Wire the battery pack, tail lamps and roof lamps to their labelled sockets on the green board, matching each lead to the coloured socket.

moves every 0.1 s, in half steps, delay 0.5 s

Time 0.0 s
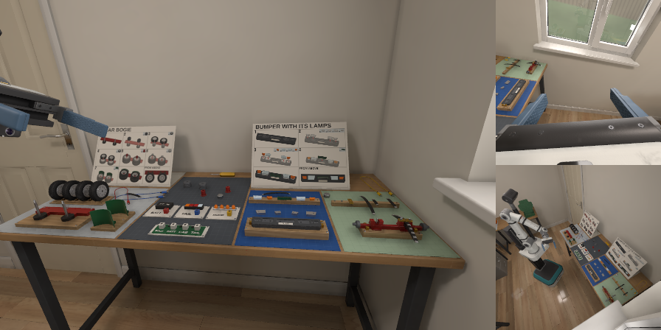C519 R442514327592533481490474404110e341438280

hold
B503500500
B510500500
B519500500
B529500500
B537500500
B542500500
B546500500
B549500500
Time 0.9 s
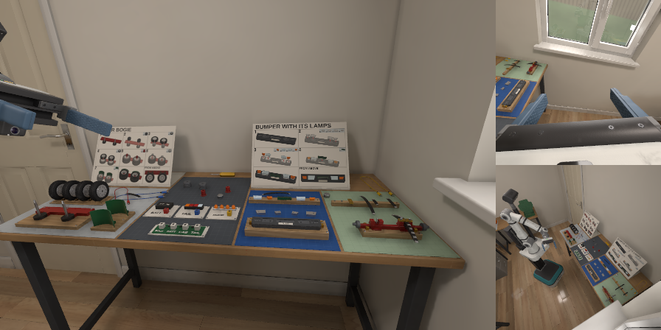C519 R448513330592533482490474404110e345438282

B549500500
B546500500
B541500500
B534500500
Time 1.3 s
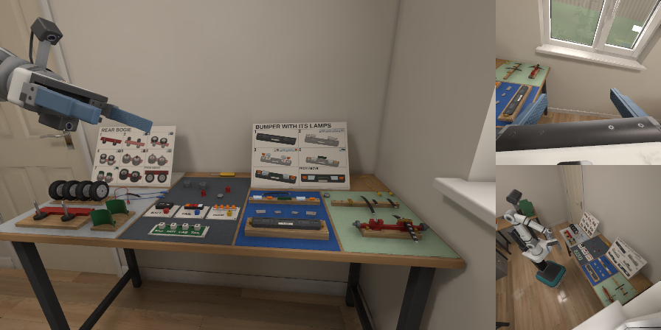C519 R462513337592533482490474404110e360438291

B526500500
B516500500
hold
hold
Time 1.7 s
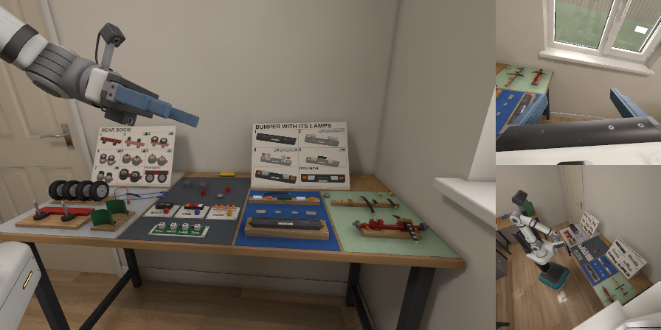C519 R481514347592533481490474404110e378438300

hold
hold
hold
hold
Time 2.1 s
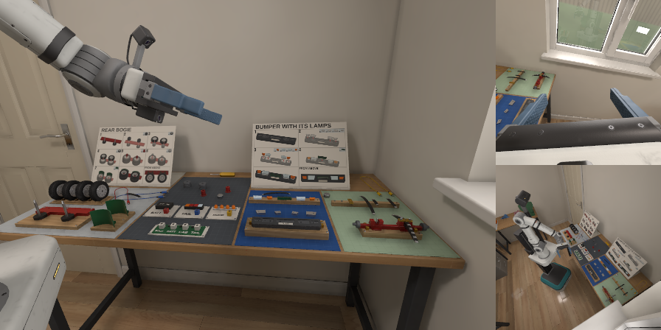C519 R486514350592534481490474404110e384438303

R491506509502500504460
R483512520506498508460
R471522535511498512460
R457532547514498518460
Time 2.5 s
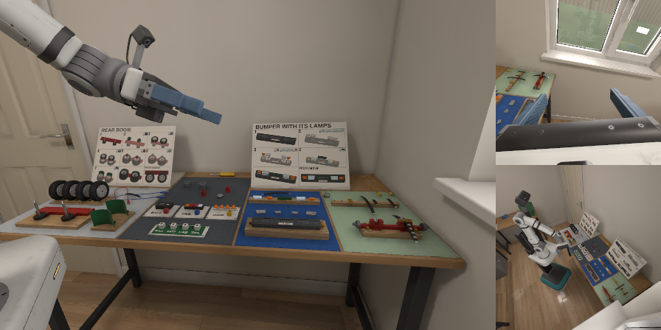C519 R486514350592533482490474404110e384438303

R442544566517496525460
R430554578522494529460
R421560587524494535460
R419562591525496536460
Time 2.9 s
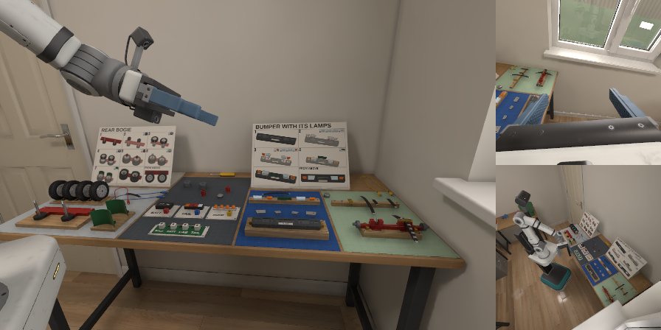C519 R482516354591539484492478403098e385438303

R416564595524498537500
R414564596524498539500
R413564594524498539500
R415562593524498539500
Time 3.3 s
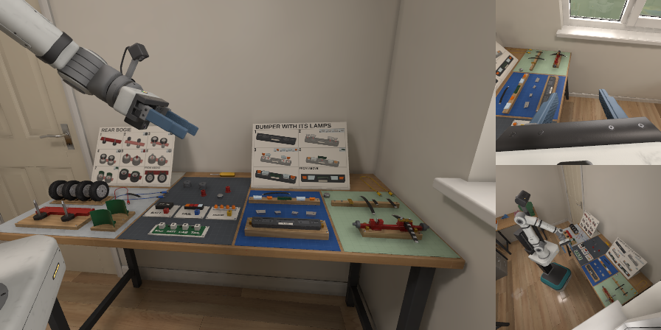C519 R468527370581559494499492400062e387438306

R413562594523498540500
R411560595523500540500
R411558595521500541500
R413558594519502542500
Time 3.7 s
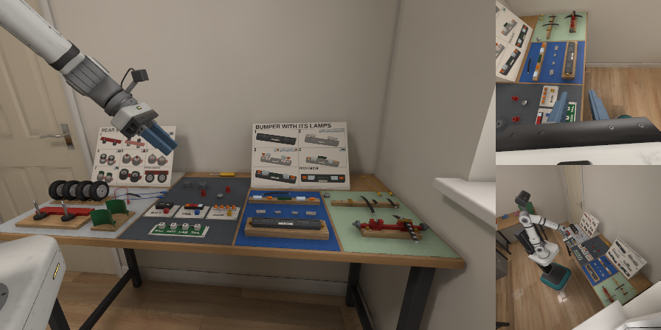C519 R450541391562578508500510401031e390439316

R413560594519502542500
R412558592517502543500
R412556592514504545500
R412556592509506545500
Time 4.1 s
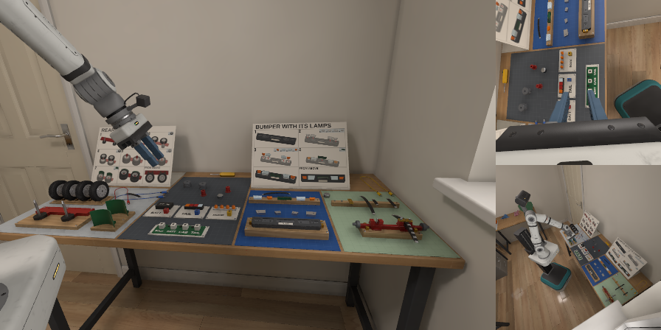C519 R431554411537590522495525403031e392441329

R412558592507506544500
R411556590502506544500
R413554589498506544500
R413554589493508544500
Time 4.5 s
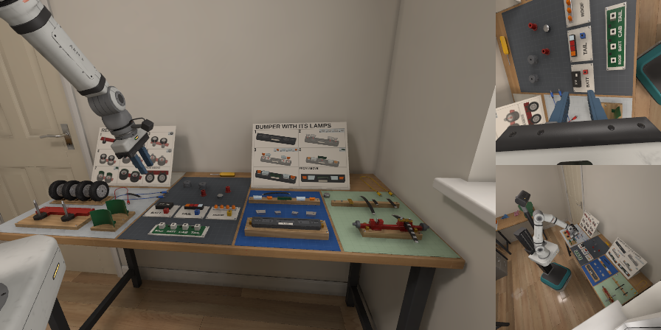C519 R412567431509594532483533407031e394447346

R418554585489508539500
R423550578484506535500
R434542565482504527500
R449534551485504519500
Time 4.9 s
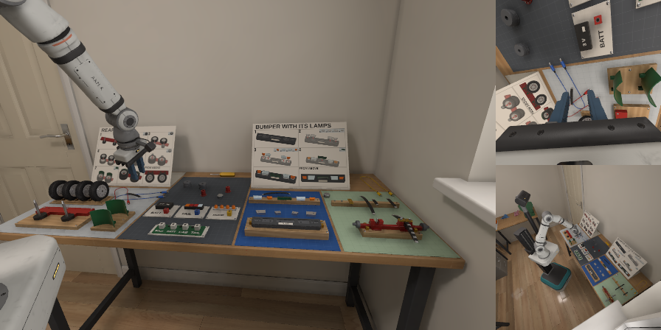C519 R393579451481592533469527409031e395459366

R465524536490502512500
R478516523495502507500
R490508512
R499500503500500500500
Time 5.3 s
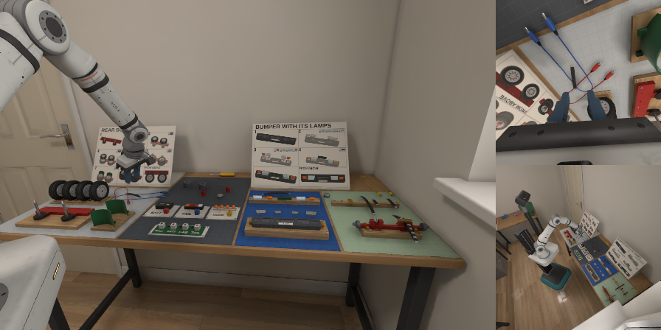C519 R375590469458588524460505409031e394476384

hold
R500500500
R502502499500500500490
R506508499
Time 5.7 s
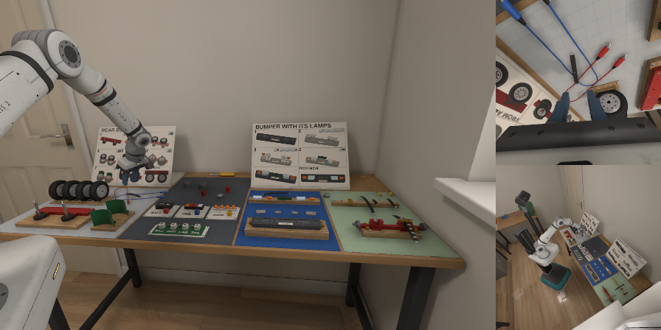C519 R371593473455587521459500409031e392483389

R512516496
R516530496
R520542494
R520548494
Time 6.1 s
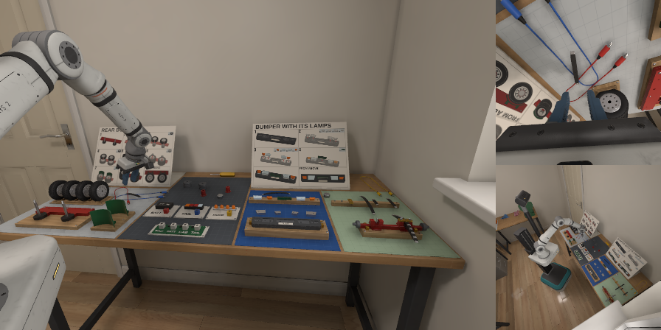C519 R371593473455587521459500409028e392483389

R518546495
R510536497
R504526498
R500512500
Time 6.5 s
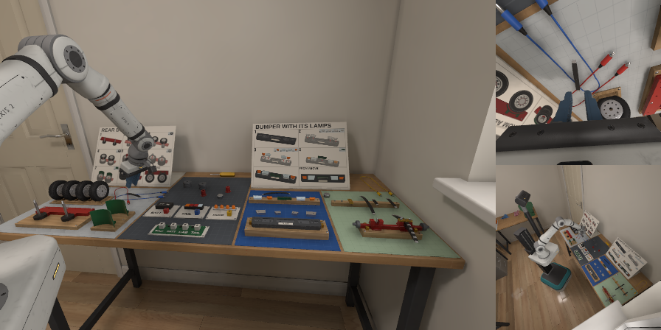C519 R375601472455587521459500409021e394486391

hold
hold
R500500500498500501479
hold
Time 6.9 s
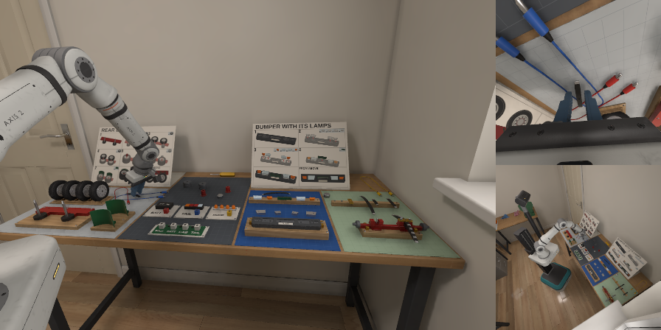C519 R377608472455587521459500409021e396491394

R502500499
hold
hold
hold
hold
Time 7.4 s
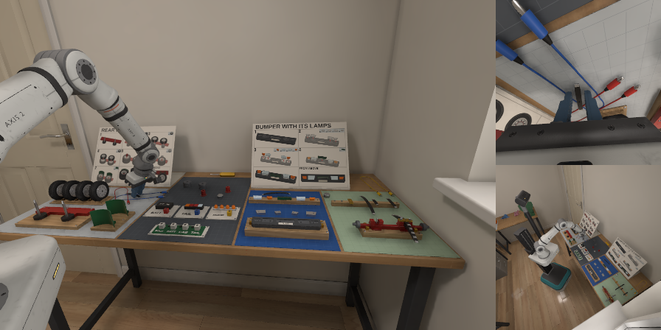C519 R377608472454587520459499409018e396492394

hold
R500492500
R500484504500496500500
R504478512500490500500
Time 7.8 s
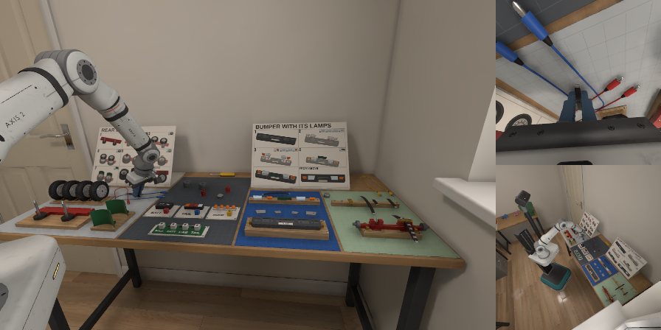C519 R377608472454587520459499409009e396492394

R507476523500484500500
R512484537500476500500
R513496543500472500500
R513512538501474502500
R510522529501480502500
R505522515501488502500
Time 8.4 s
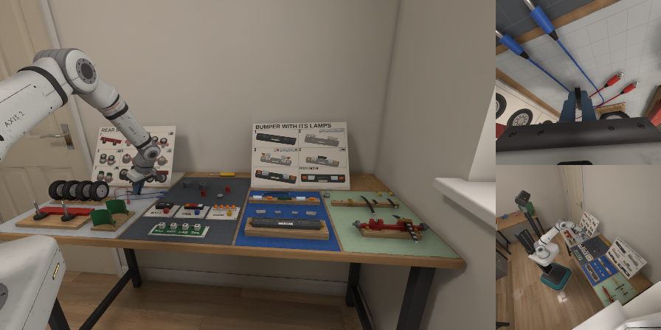C519 R377605473454587518464500407009e397492394

R501518506502494499512
R501510502
hold
R500500500
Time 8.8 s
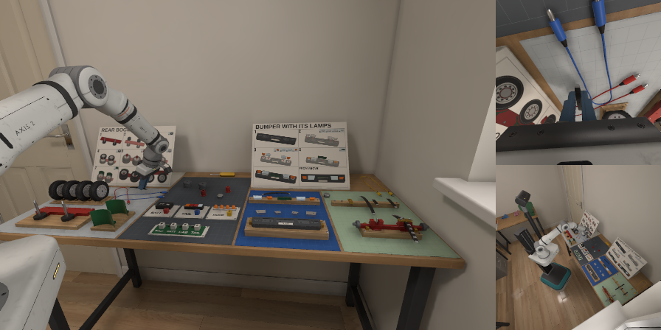C519 R380606482450587508483499401009e399505400

hold
hold
hold
hold
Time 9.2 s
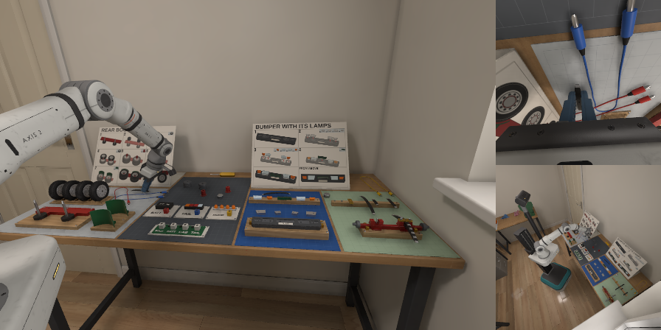C519 R381608483451587507486500401018e399508401

hold
R506486499
R512474496500502500500
R516464496498510496500
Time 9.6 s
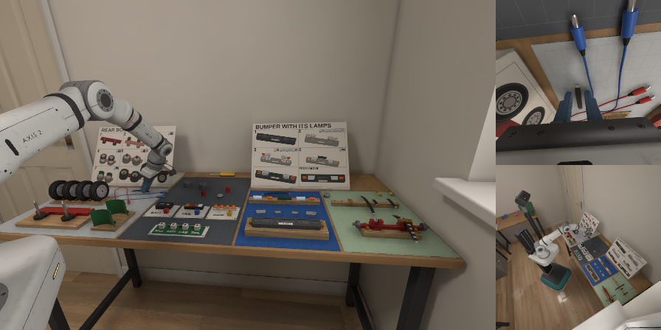C519 R381608483451587507486500401021e399508401

R518460495496518493500
R516460496497528490500
R514464497495538487511
R510474497495548485500
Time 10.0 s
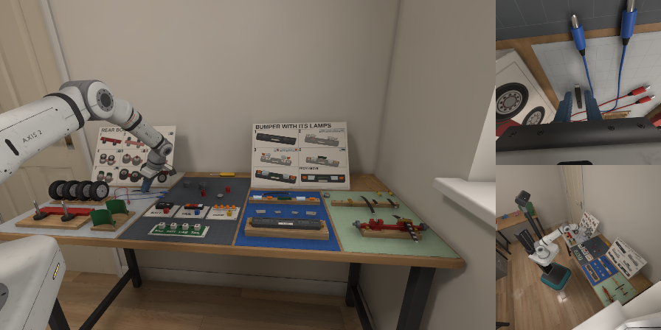C519 R382606483451587507485500401021e400506400

R505484497495554485500
R503488496495556487500
R501488497497556490500
R500490496498558492500
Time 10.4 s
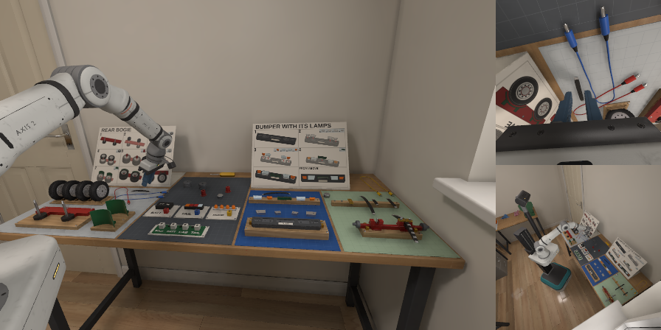C519 R385598482457589513469499405021e399495396

R499492494498558492500
R499492494499558494500
R498492492501558497500
R497492490500558500500
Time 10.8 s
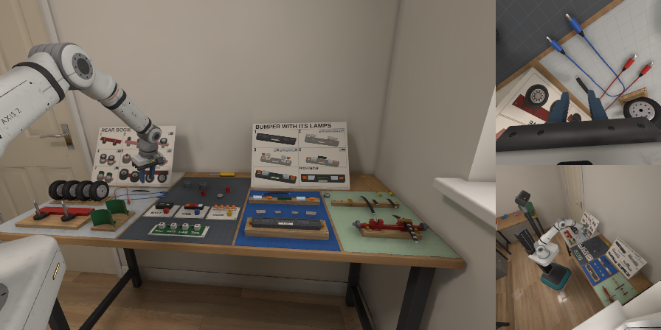C519 R386595481474594524434501425032e394486391

R497494490500560500500
R497494490501560502500
R496496488502558504500
R495498487502558504500
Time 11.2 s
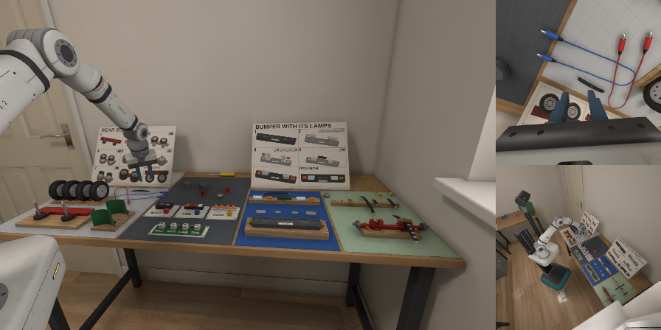C519 R386593480492594532407504464032e389480388

R496498488502560504500
R495498487502560504500
R495498487503560505500
R495498485501560506500
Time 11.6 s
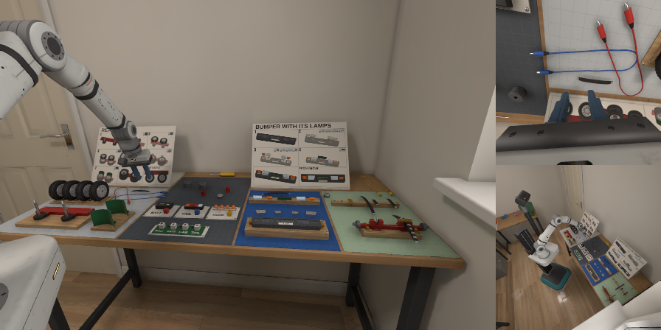C519 R385591478504594533400503502032e384478386

R495498485501558506500
R495500487500558504500
R495500485500558504500
R493500486499558503500
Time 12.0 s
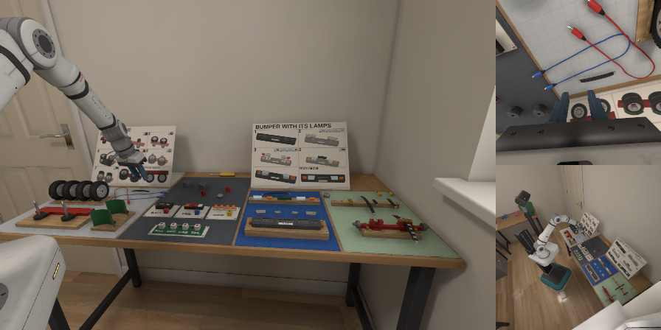C519 R384591475516594530413499549032e380477385

R494500483499560503500
R494502483498560501500
R494502483498558501500
R492502484496558500500
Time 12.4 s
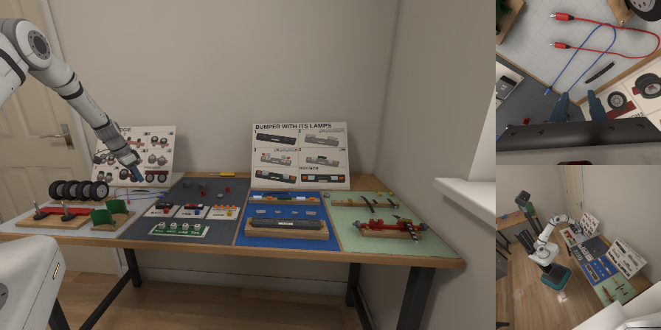C519 R383591472523595523438496578032e377478386

R494502483495558498500
R494502483494556496500
R493502481493556495500
R492502484492558493500
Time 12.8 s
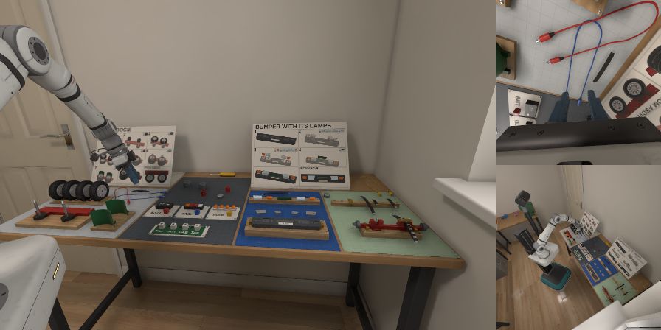C519 R382591469529595511477496597032e375482388

R492504484491558491500
R493506481489556488500
R493506481486554487500
R491506482486552485500
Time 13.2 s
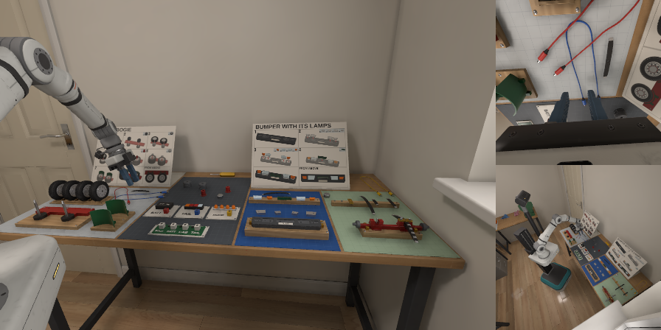C519 R380592464532594491525500597032e373487391

R494508483485550483500
R492512484486542482500
R493514486488532486500
R494512488491520491500
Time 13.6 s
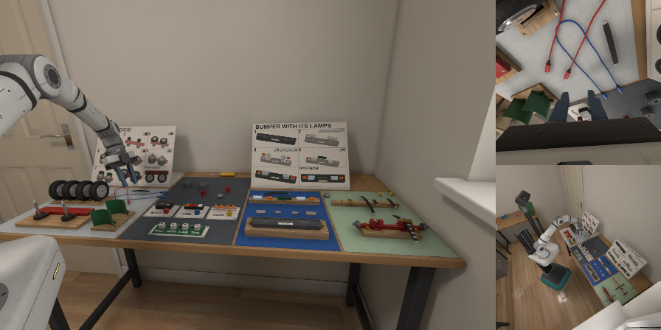C519 R378592461531591473560503580032e372497396

R498510492495512496500
R498506496
R499502498499502498500
hold
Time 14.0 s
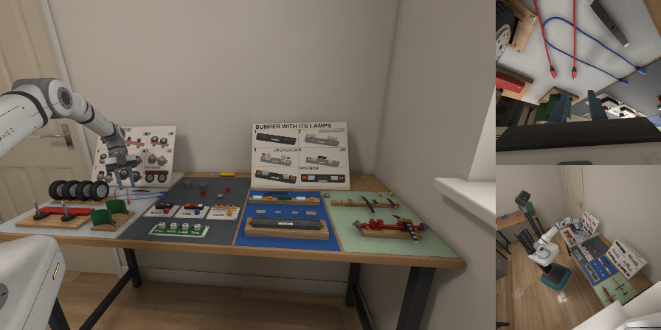C519 R377595458529584453583502555032e372509401

hold
R501512502501498502490
R499526503
R499540503500498500500
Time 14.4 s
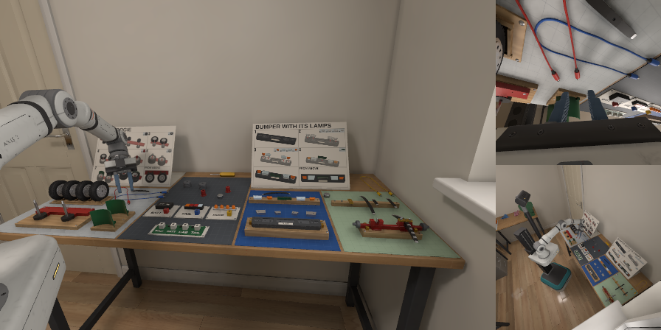C519 R376596456528581449588501548032e372512402

R499548503502498499500
R498546501503498501500
R500532500
R500516500
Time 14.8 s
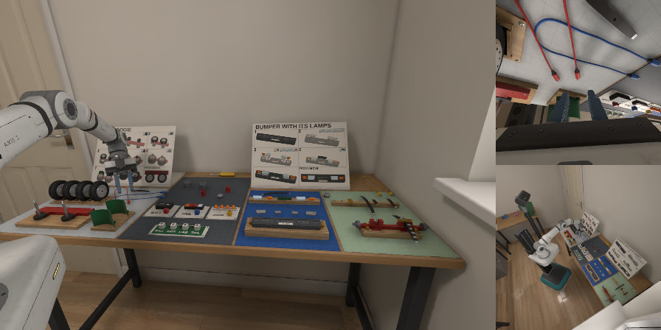C519 R376599456528581449587501548030e372514402

hold
R501502502500498500478
hold
R500502500500500500500
